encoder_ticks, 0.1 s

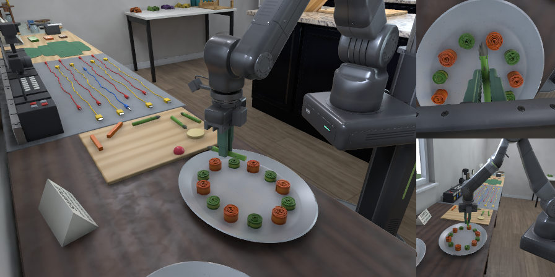R joints -31 45 92 -1 42 72, 506 190 88, 1 -1 -100, -65 -76 0, 12. Torso joints 452. Camera 631 793 461, -12 -87 -49, -99 15 -2
1696,2563,3096,2040,2531,2872,12,452

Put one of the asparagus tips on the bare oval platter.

1634,2566,3133,2052,2493,3081,10,452
